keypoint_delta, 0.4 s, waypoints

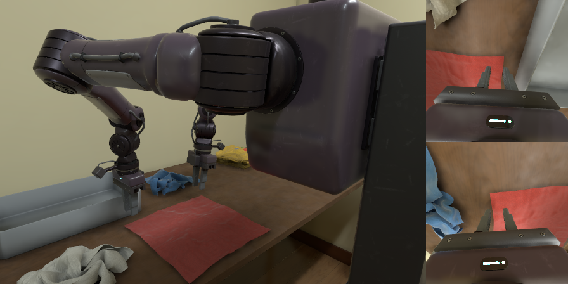R -45 408 961, -10 99 -11, 70 -1 -71, 28. L -241 408 767, 3 100 2, -70 1 71, 28. Base. Camera 1271, 0 25 97, 100 -2 0

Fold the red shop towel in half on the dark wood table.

R495506500502500501502500501 L501506504496499499496500499 B500500500
